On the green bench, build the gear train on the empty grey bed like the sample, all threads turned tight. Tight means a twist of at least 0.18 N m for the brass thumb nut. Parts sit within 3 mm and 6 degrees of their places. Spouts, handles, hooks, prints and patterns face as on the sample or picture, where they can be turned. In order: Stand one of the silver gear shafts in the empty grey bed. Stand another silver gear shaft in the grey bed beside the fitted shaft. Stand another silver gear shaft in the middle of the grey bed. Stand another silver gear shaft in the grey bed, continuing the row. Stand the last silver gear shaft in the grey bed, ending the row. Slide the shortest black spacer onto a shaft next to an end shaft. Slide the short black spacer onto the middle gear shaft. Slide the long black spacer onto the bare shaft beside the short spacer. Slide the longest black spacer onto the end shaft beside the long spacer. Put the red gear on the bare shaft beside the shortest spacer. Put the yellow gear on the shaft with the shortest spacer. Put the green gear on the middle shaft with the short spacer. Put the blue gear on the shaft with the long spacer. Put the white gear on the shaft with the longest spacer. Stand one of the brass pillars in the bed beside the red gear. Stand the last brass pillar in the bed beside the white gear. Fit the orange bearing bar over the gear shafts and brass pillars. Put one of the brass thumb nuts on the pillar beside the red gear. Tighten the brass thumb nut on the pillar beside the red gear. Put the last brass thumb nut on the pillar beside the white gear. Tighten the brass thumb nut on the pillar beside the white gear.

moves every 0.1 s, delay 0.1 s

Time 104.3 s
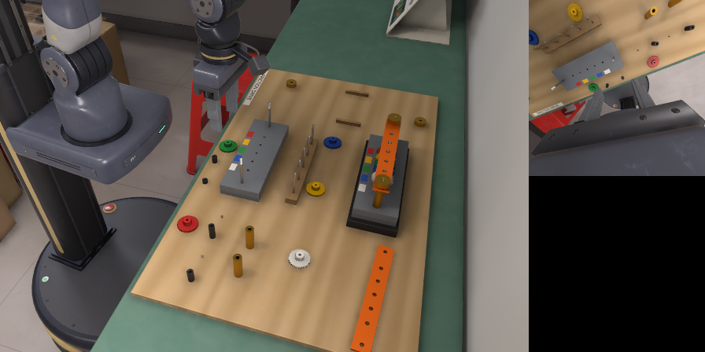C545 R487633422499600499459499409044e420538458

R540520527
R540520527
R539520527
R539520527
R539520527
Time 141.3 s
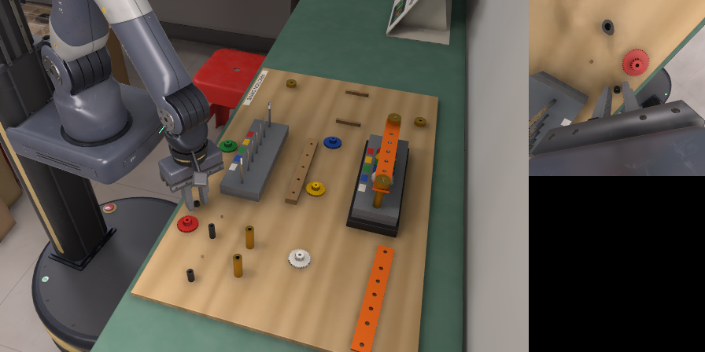C545 R467675407500600499419499441022e433545439

R500499500500500500478
hold
hold
hold
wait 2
R500487500
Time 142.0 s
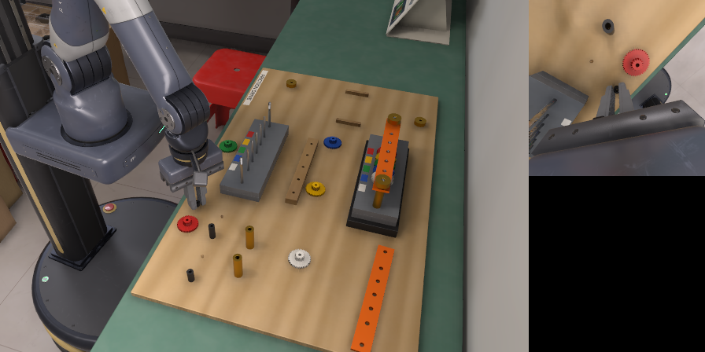C545 R467675407500600499419499441010e433545440

R501474503
R509469512500501500500
R517470522500502500500
R523471529501504500500
R526473533501504500500
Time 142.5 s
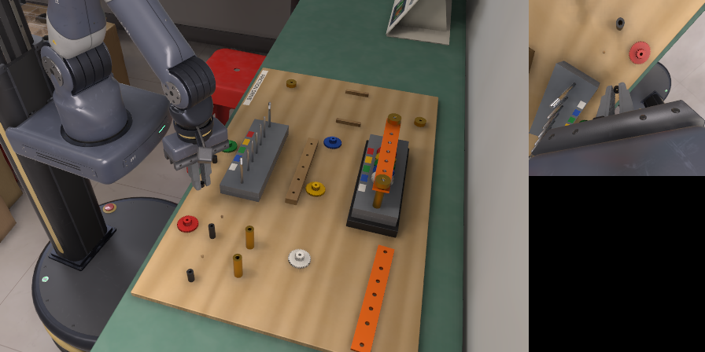C545 R472661413499600499418499443010e426540451

R528474535501504500500
R528475535501504500500
R529479535501505500500
R529485536500505500500
R529493537500505500500
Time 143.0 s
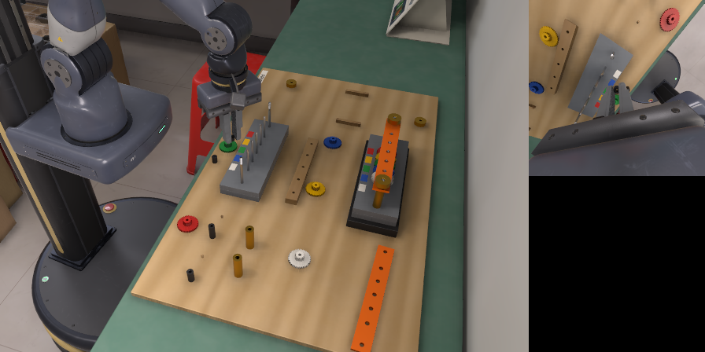C545 R488648432499600499413499451010e426539459

R528500535501504500500
R520508525501503500500
R511512514
R504508505
R501503501
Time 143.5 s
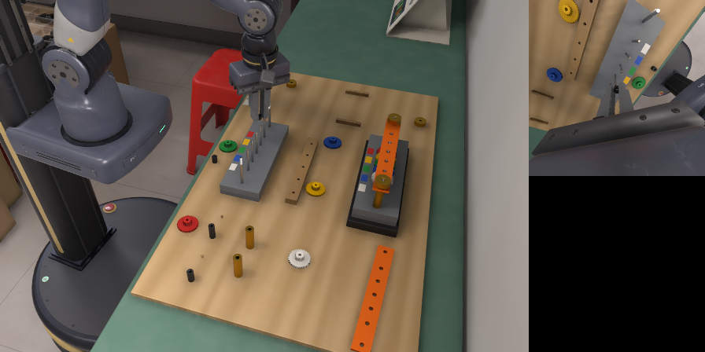C545 R499651446498600499410498456010e433541461

hold
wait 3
R499499499
R498499499
hold
hold
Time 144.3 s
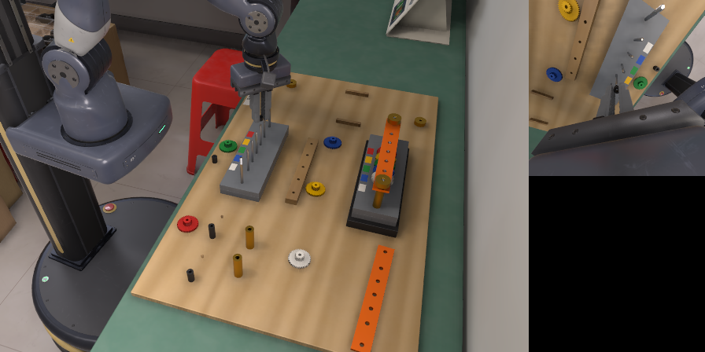C545 R499651446499600500410499456010e433541461

hold
R500504499
R500507499
R500508499
R500509499
R499514499
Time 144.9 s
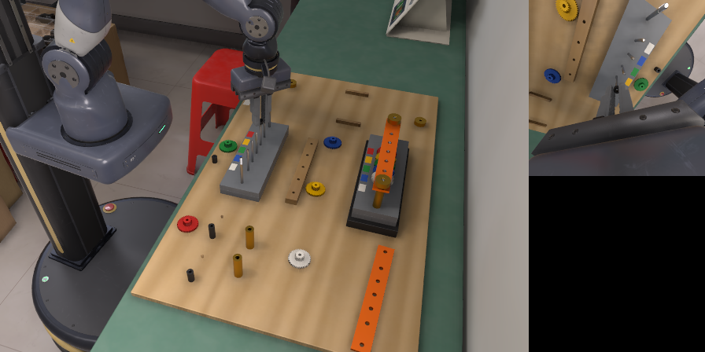C545 R499654445499600500410499456010e436542460

R499519500
R500524500
R500525499
R499521499500501499500
R499514500
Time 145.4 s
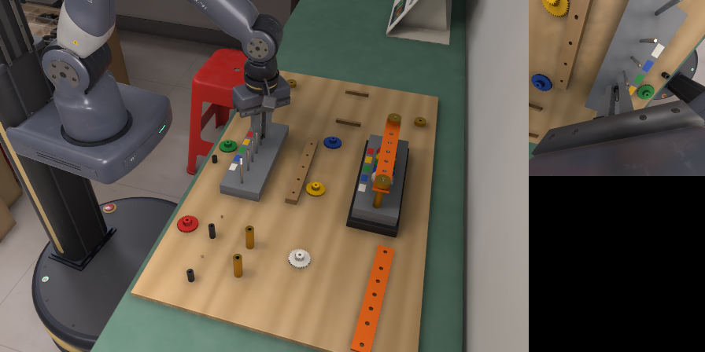C545 R499667445499600500410499456010e443546458

R499507500
hold
hold
R500500499500500500510
R500500499500500500509
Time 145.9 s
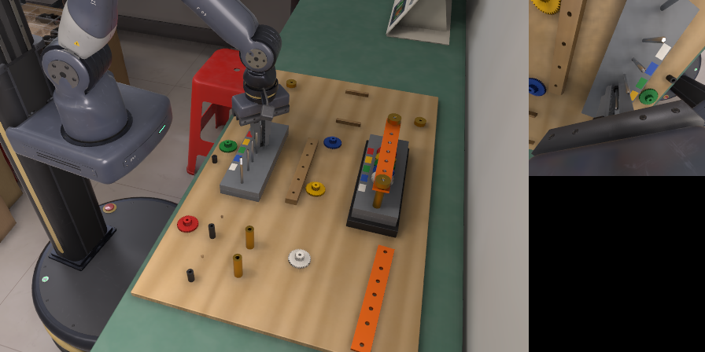C545 R499668445499600500410499456010e444546458

hold
R499499500
R499492500
R499481500
R499469500
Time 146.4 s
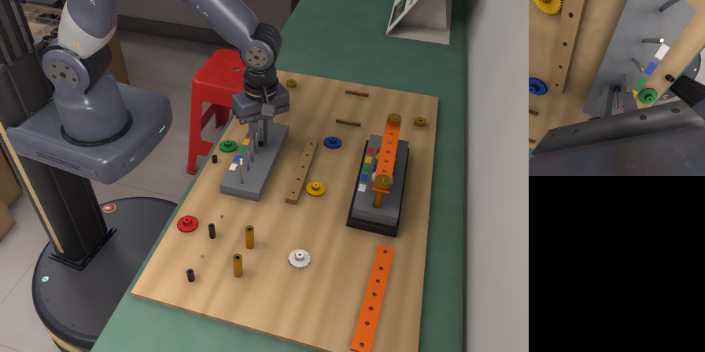C545 R499665445499600500410499456019e442545458

R498462500500500500503
R491466498500501500500
R481479495500503500500
R472497492500505500500
R467515491500507500500
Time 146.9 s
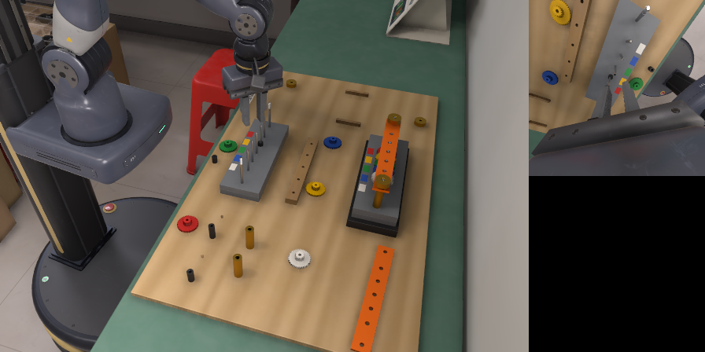C545 R490653443500600500408500462022e428540460

R466526490500507500500
R465531490500507501500
R469529491500506501500
R476524493500504500500
R486515496500503500500
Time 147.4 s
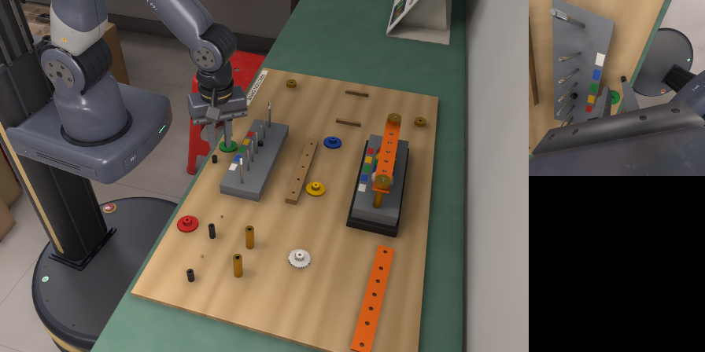C545 R475667439499600500404499471022e428540457

R494507498
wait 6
R500500500
hold
hold
hold
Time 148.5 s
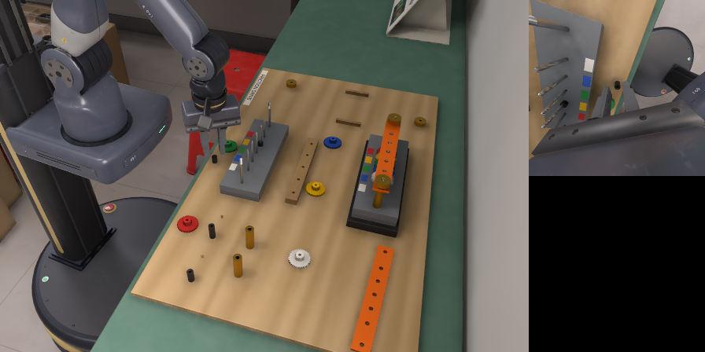C545 R474669439499600500404499472022e429540457

R499506501
R499513501
R499514500
R499511500
R499506500
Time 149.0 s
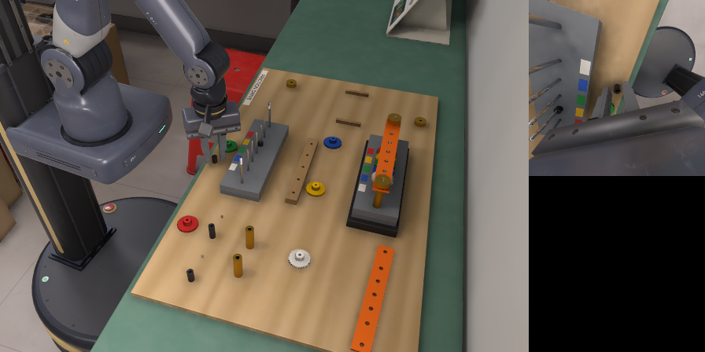C545 R474674439499600500404499472022e434542455

R500502500499500499500
hold
R499499500500500500478
hold
hold
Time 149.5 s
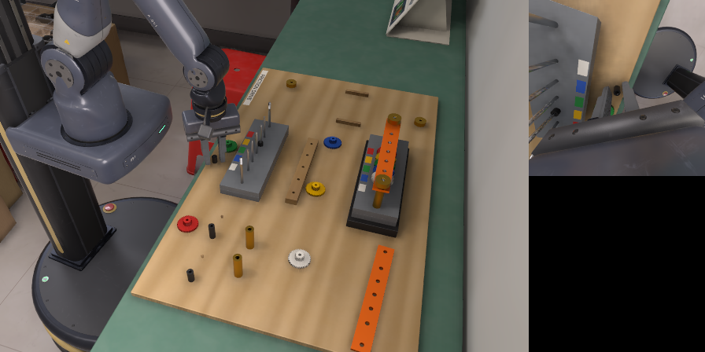C545 R474674439499600500404499472012e434542455

hold
hold
hold
R500487500
R502474500
R511466500
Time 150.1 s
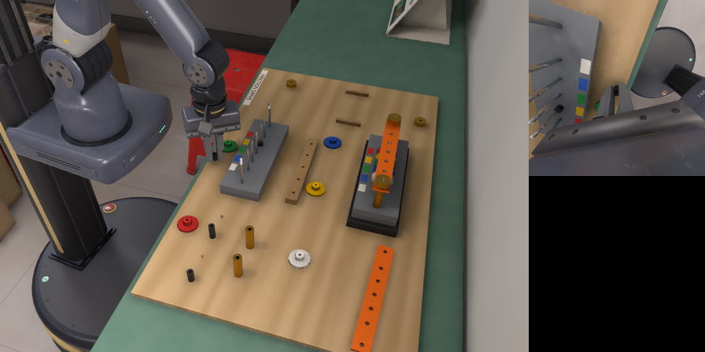C545 R474669439499600499404499472011e430540457

R521463500
R529462500
R533465500
R535471500
R532480500
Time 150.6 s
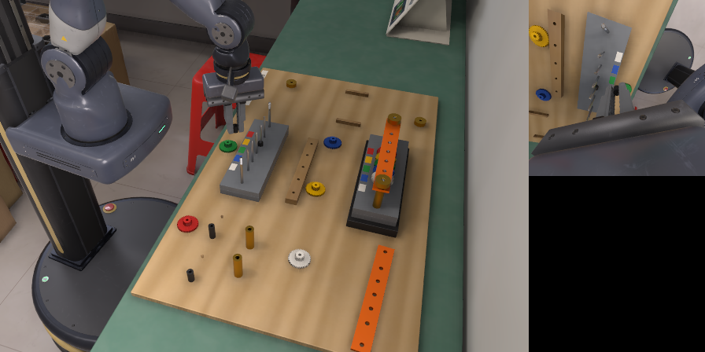C545 R490650439499600499404499473011e427539460

R523495500
R514508500
R506509499
hold
hold
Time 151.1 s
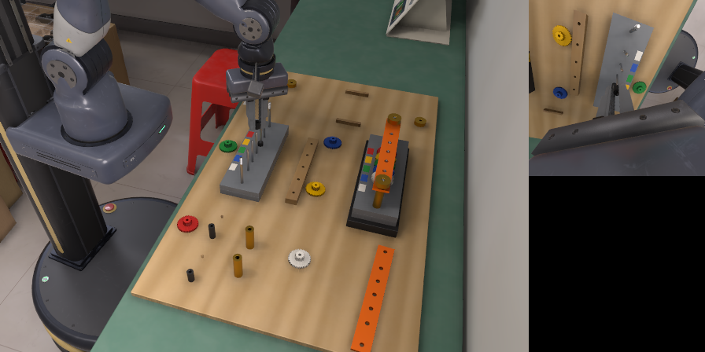C545 R497651439499600499404499473011e433541458

hold
R499503500
R499507500
R499509500
R499509500
